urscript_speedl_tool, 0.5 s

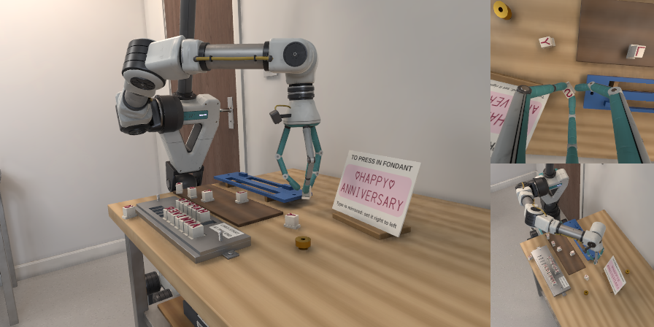R 128 209 782, 1 100 0, -15 0 99, 20, tips 0 -19 199, 11 6 197, -15 9 199. Camera 268, -1 19 98, 100 4 0

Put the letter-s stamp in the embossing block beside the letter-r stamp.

speedl(in_tool([0.226, 0.005, -0.046, 0.08, -0.14, 0.42]), a=5)
rq_move(245)
set_thumb([0.000, 0.000, 0.000])
set_index([0.000, 0.000, 0.000])
set_middle([0.001, 0.002, 0.000])
